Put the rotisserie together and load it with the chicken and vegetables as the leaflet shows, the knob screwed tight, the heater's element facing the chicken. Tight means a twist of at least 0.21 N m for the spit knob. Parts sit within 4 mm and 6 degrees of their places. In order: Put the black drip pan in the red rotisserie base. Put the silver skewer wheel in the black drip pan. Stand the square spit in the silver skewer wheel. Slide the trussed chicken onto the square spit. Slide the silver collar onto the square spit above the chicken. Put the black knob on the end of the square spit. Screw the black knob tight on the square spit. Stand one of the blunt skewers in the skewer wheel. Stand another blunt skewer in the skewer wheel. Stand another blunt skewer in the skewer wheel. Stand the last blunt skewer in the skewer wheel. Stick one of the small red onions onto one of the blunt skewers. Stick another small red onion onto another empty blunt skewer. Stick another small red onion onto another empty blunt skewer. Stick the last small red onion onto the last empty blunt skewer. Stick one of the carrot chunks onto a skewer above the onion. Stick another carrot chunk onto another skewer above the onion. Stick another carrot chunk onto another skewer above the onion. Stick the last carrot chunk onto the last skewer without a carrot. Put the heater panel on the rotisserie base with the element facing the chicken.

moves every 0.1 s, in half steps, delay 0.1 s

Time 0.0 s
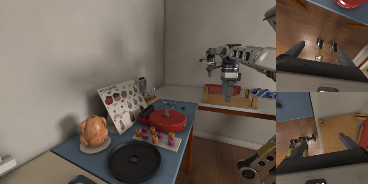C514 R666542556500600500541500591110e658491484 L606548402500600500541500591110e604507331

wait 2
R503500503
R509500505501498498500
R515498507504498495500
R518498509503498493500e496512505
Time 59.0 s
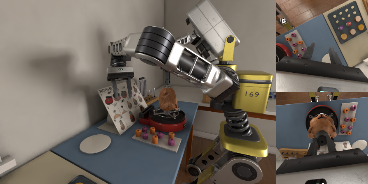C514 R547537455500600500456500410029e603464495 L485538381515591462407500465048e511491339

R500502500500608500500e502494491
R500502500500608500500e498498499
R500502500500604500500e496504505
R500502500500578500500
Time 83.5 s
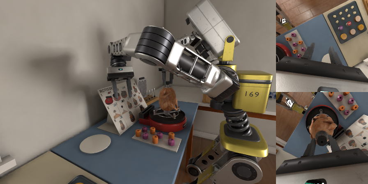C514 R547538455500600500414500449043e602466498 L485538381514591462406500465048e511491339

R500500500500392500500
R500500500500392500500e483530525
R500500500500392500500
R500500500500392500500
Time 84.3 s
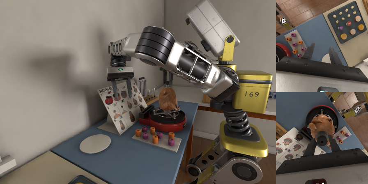C514 R547538455500600500558500418043e594481509 L485538381515591462407500465048e511491339

R500500500500392500500e486528512
R501502498500392500500
R500500497500392500500
R500500500498392499500e487526507
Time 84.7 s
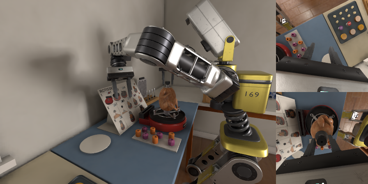C514 R547538455500600500599500487043e591488511 L485538381514591462406500465048e512491339

R499500502498392499500
R500500500500390500500
R500500500500390500500
R500500500500392500500e489520501
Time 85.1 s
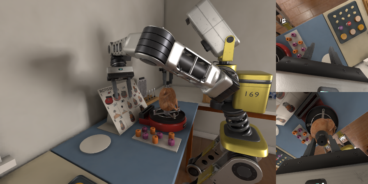C514 R547538455500600500576500565043e588494513 L485538381514591462406500465048e511491339

R500500500500392500500
R501500498501392498500e493510499
R500502500501392498500e497502497
R500500500500392500500
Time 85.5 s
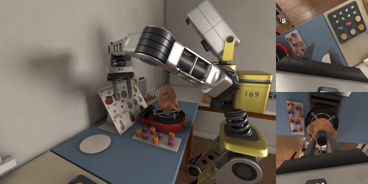C514 R547538455500600500505500600043e586498514 L485538381514591462406500465048e511491339

R500500500500404500500
R500500500500428500500
R500500500500456500500e497504500
R500500500500482500500
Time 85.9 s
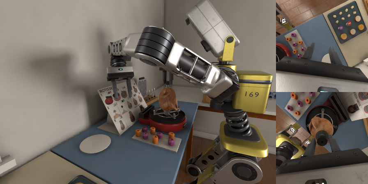C514 R547538455500600500444500583043e584502514 L485538381515591462406500465048e512491339

hold
R500502500500500500460
R500500500500500500460
R500500500500502500469
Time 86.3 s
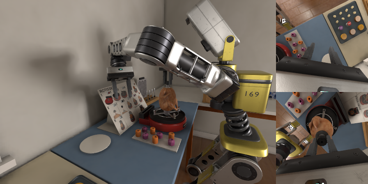C514 R547538455500600500441500580031e584502514 L485538381514591462406500465048e511491339

hold
R500500500500500500500
R500500500500510500500
R500500500500526500500
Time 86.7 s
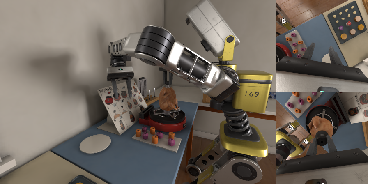C514 R547538455500600500442500581031e584502514 L485538381514591462406500465048e511491339

R500500500500556500500
R500500500500586500500
R500500500500604500500e513472497
R500500500500608500500
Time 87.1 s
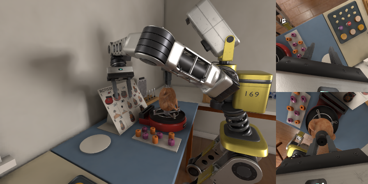C514 R547538455500600500488500599031e585500514 L485538381514591462407500465048e511491339

R500500500500608500500
R500500500500608500500
R500500500500610500500e515470494
R500500500500610500500
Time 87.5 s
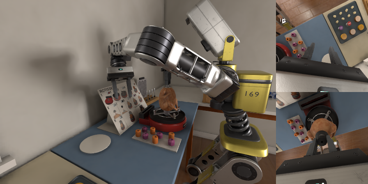C514 R547538455500600500565500576031e588494513 L485538381514591462407500465048e511491339

R500500500500608500500
R500500500500608500500e516468490
R500500500500610500500
R500500500501610498500
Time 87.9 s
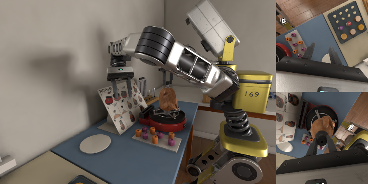C514 R547538455500600500600500503031e591487511 L485538381515591462407500465048e511491339

R502500501501608498500e514468486
R502500501500608500500
R501500498500608500500
R500500500500608500500e515466478
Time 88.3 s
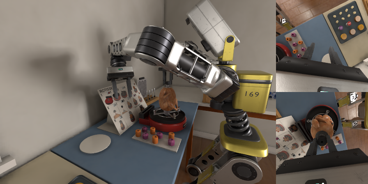C514 R547538455499600500570500429031e595480509 L485538381514591462406500465048e511491339

R500500500500608500500
R500500500500610500500
R500498500500610500500e517466473
R500498500500610500500
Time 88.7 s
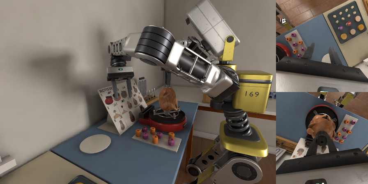C514 R547538455500600500495500400031e598473504 L485538381514591462407500465048e511491339

R500498500500610500500
R500498500500608500500e517466463
R500500500500590500500
R500500500502564501500
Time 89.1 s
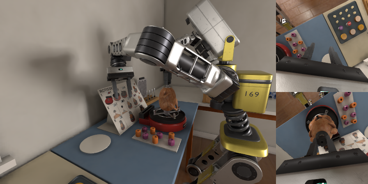C514 R547538455500600500425500434029e602466498 L485538381515591462407500465048e511491339

R500498500501538498500
hold
R500498500500506500500
hold
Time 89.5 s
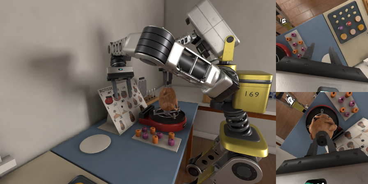C514 R547538455500600500412500452029e604464494 L485538381515591462407500465048e511491339

hold
R500498500500500500500
R500500500500492500515
R500498500500492500500
R500498500500496500500
R500484503500498500500
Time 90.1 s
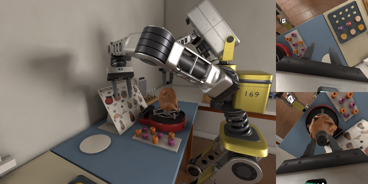C514 R547538455500600500414500448044e603464495 L485538381514591462406500465048e511491339

R501460506500496500500
R502452530497482497500
R500460564494462495500
R498484588493448492500
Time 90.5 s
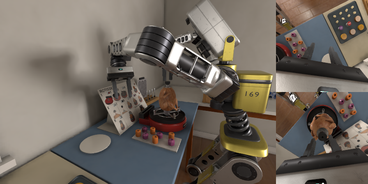C514 R547531457500600499418500443044e606464497 L485538381514591462406500465048e511491339

R500510595496444489484
R502526597497442487500e501544547
R501532598499442489500e499542540
R501536598499442489500e496542537
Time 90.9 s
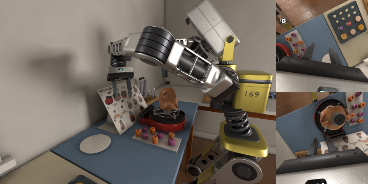C514 R547532478509600497448502415028e607474510 L485538381514591462407500465048e511491339

R501536598499442489500e495540532
R501536598499442489500
R501536598500442487500
R499536600500442487500
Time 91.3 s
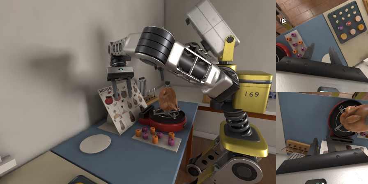C514 R547539500518598501489503401028e607483517 L485538381514591462406500465048e512491339

R499536600499442489500
R499534600500442490500
R498534601503442490500e494522511
R495534601505442491500e497518507
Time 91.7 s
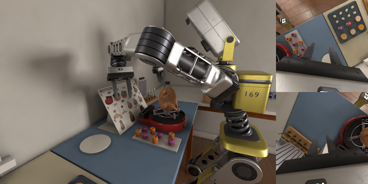C514 R547547522524596510533501406028e605491522 L485538381514591462406500465048e512491339

R493532602508442493500
R494532603511440493500
R494532603512440494500
R493532602511442496500
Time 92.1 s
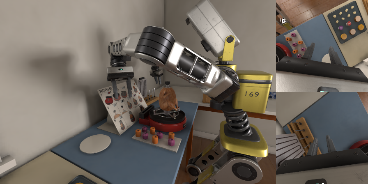C514 R546555544523594525570502429028e604496524 L485538381514591462406500465048e511491339

R491532601511442496500e513534518
R490530602511442496500e516538518
R490530602511440496500e514532514
R489530594511444496500e510526510
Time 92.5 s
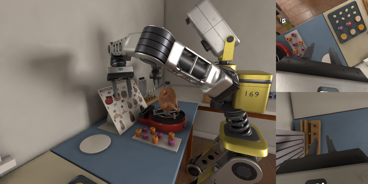C514 R545562567513591540594502465028e607503527 L485538381514591462407500465048e511491339

R489526584510450498500
R490520567508460499500
R491514549507470501500
R492506529504482501500
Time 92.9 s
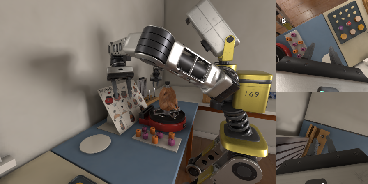C514 R543568587498587549600500504028e608510530 L485538381514591462406500465048e511491339

R497502510502492501500
R497500500
hold
hold
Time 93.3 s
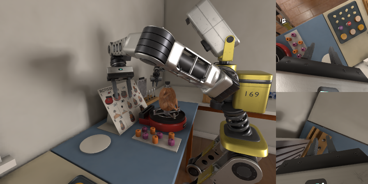C514 R542569589495586550600500510028e609510530 L485538381514591462406500465048e511491339

hold
R498516496
R498534496
R500544497
R500542500
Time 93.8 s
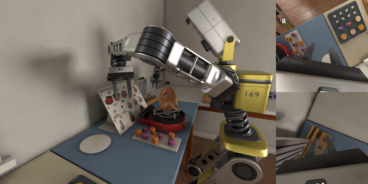C514 R542573589495586550600500510028e608512530 L485538381514591462407500465048e511491339

R500530500
R500514500500500500472
hold
hold
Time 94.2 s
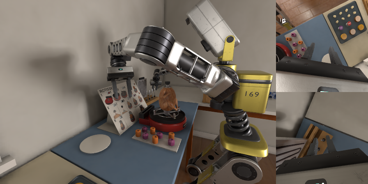C514 R542579589495586550600500510010e608514530 L485538381514591462406500465048e511491339

hold
R500496500
R500474500
R498450499
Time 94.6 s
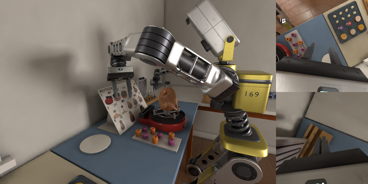C514 R542579589495586550600500510005e608514530 L485538381514591462406500465048e511491339

R499434494500502500500
R500426487500506500500
R500418474500512500500
R500414459500518500500
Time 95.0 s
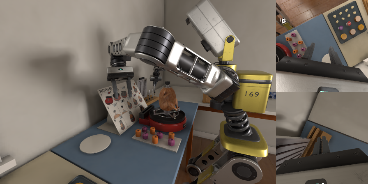C514 R542566587496586550600500508005e609509530 L485538381514591462407500465048e511491339

R500426436498526499500
R500448418498534499500e487458482
R500474405501540498500e479466481
R500492398501544498500e474476481
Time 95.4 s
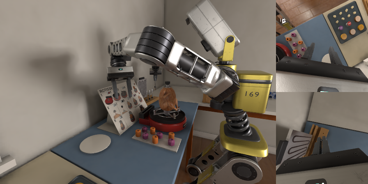C514 R542550574505587549599500489005e608500527 L485538381514591462407500465048e511491339

R500500395498544499500e469482481
R500500395498544499500
R500500395500544500500
R500502392500544500500
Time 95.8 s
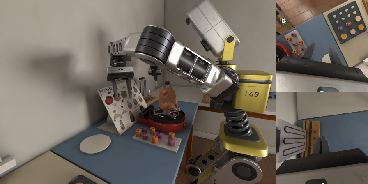C514 R542549552521586545591500458005e602495523 L485538381514591462406500465048e511491339

R498502391498544499500
R498502391498544499500
R498502391499544502500e463490470
R500502392499544502500e465476461
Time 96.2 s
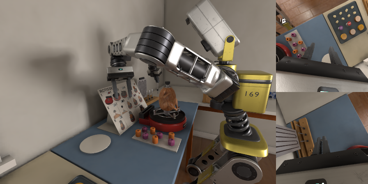C514 R542548528535586536572500430005e594493517 L485538381514591462406500465048e511491339

R498500393500544500500e463478460
R497500392500544500500e464490466
R495500391498544499500e467496468
R497500392497542500500e471496469
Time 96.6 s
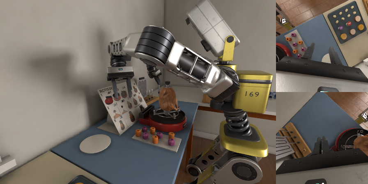C514 R542548504545586523545501411005e587490509 L485538381514591462406500465048e511491339

R497504402499538502500
R497508415500534500500
R497512436498526499500
R497514459499518502500
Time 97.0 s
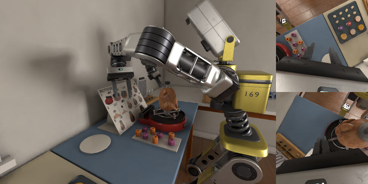C514 R542549483549586509518500402005e581489503 L485538381514591462407500465048e511491339

R498510480499510502500
hold
R500500500
hold
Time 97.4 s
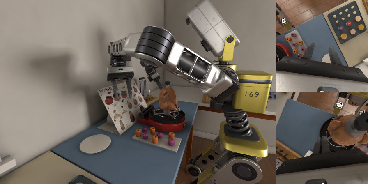C514 R541551477550587504509500400005e579490502 L485538381514591462406500465048e511491339

hold
R502506501
R502512501
R500514500
R500514500
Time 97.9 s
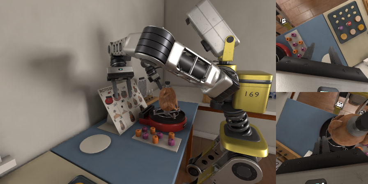C514 R541553477550587504509500400005e579490502 L485538381514591462406500465048e511491339

R500516500502498501500
R500518500
R500522500500500500500
R498524499
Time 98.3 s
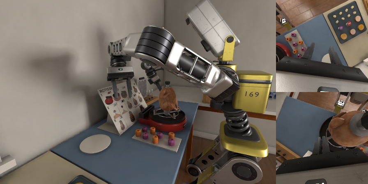C514 R541556477549587505510500401005e579492503 L485538381514591462406500465048e511491339

R498522499
R498516499
R500510500
R500504500
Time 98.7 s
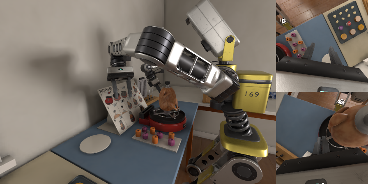C514 R541561477549587505510500400005e578494503 L485538381514591462406500465048e511491339

hold
hold
R500500500500500500515
hold
hold
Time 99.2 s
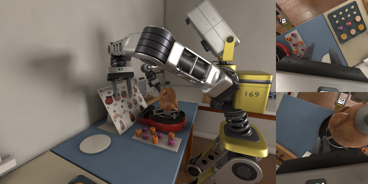C514 R541561477549587505510500400020e577494503 L485538381514591462407500465048e511491339

hold
R493486499
R478462498
R473446514499488502500
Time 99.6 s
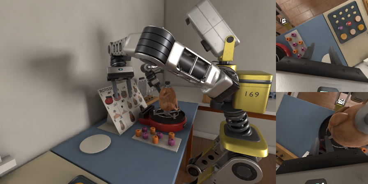C514 R541560477550587505510500400020e577494502 L485538381514591462406500465048e511491339

R478444546499468504500
R485462576498452506500e517482508
R490494589496444505500e522494523
R490518595496440505500e525504533
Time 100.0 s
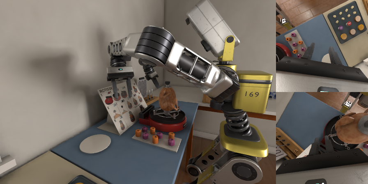C514 R536549486545588514531500405020e579491501 L485538381514591462406500465048e511491339

R489526596495438506500
R490526595495440506508
R490526592495440506500
R489526594496438505500
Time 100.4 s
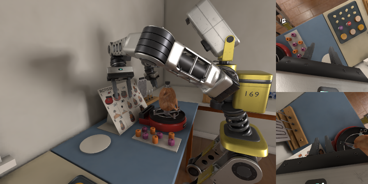C514 R533554507531591529569499428028e585492510 L485538381514591462407500465048e511491339

R489526594495438503500
R488524591493438502500
R490522589493440502500
R490522589492440501500
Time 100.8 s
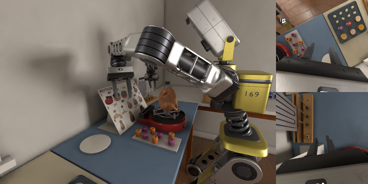C514 R531559528513593535595499467028e594497519 L485538381515591462407500465048e511491339

R488522588493438499500
R489522586493438499500
R491522588493438499500
R492522583493442499500
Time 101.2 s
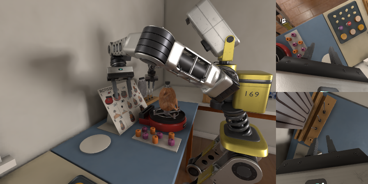C514 R528565550496595531598498519028e602505526 L485538381514591462407500465048e511491339

R491520575493446499500
R492514561494456501500
R495510545497468500500
R497506526500480500500
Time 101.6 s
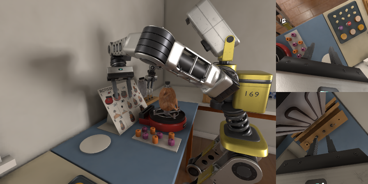C514 R527569564487596523586500550028e602510527 L485538381514591462406500465048e511491339

R498504512500490500500
hold
hold
hold
